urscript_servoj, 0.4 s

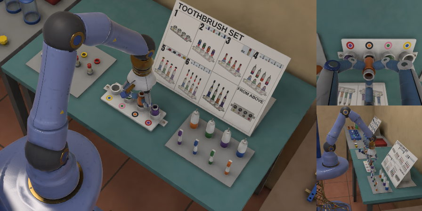R joints -15 22 -22 119 12 42 -75, 445 -25 918, -1 0 -100, 50 87 0, 20, tips 0 -18 132, 15 8 132, -16 9 131. Torso joints 530. Base. Camera -285 -560 2186, 48 31 -82, 58 -81 4
servoj([-0.2679, 0.3808, -0.3878, 2.0835, 0.2169, 0.7247, -1.3049])
rq_move(220)
set_thumb([0.000, -0.018, 0.132])
set_index([0.015, 0.008, 0.132])
set_middle([-0.016, 0.009, 0.131])
set_torso([0.530])
set_base([0.000, 0.000, 0.0000])

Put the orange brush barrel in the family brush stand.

servoj([-0.2657, 0.3885, -0.3844, 2.0862, 0.2212, 0.7125, -1.3065])
rq_move(246)
set_thumb([0.000, -0.008, 0.126])
set_index([0.002, 0.000, 0.122])
set_middle([-0.001, 0.000, 0.121])
